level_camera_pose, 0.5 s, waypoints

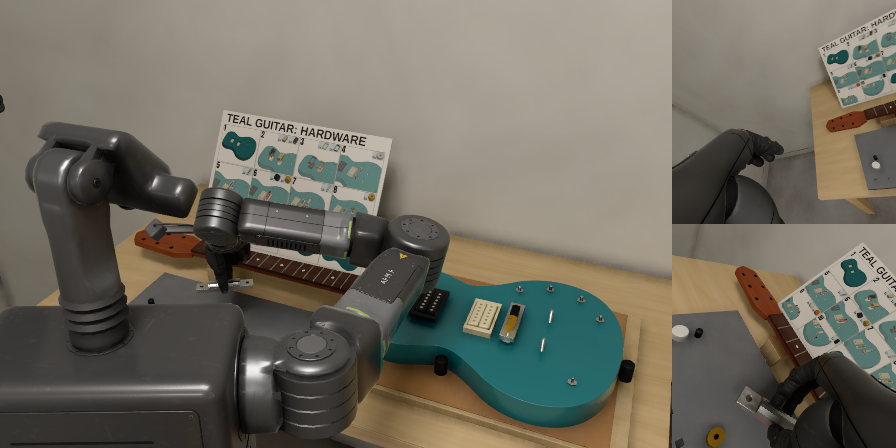R -219 707 1000, 0 100 0, -12 0 99, 15, tips 14 32 124, 23 62 125, 6 62 125, -10 43 56, -22 42 51. L -528 357 921, 1 100 1, -1 1 -100, 96, tips 15 12 123, 21 -106 124, 4 -106 125, -13 -107 122, -28 -104 102. Base. Camera 817, -1 51 86, 100 2 0
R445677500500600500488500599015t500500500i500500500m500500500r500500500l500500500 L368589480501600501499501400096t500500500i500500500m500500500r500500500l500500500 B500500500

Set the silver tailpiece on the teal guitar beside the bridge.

R493677492500600500448500585000t501512497i499494498m500494498r500499500
